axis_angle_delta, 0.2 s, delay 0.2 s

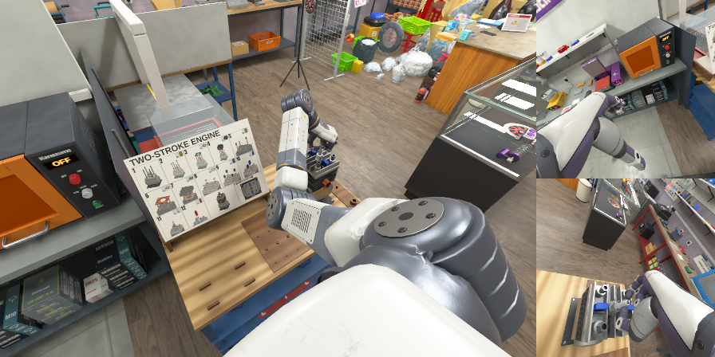R 445 -639 272, 0 0 -100, -62 -78 0, 7, tips 18 32 106, 18 63 108, 6 44 65, -10 41 57, -22 41 51. L 396 467 514, 0 -17 -98, -100 -1 0, 96, tips 15 12 123, 21 -106 124, 4 -106 125, -13 -107 122, -28 -104 102. Base. Head -44 47. Camera 108 -55 824, 49 -48 -73, -70 -72 0

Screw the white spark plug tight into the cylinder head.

right position: 0.0 -0.3 0.0; rotation: 0.00 0.00 1.00 51.6; gripper: 0.8; thumb: 0.0 -0.2 0.0; index: 0.0 0.0 0.0; middle: 0.0 0.0 0.9; ring: 0.0 -0.2 0.5; little: 0.1 -0.2 0.5
left position: -0.1 0.0 0.0
base: 0.0 0.0 0.0
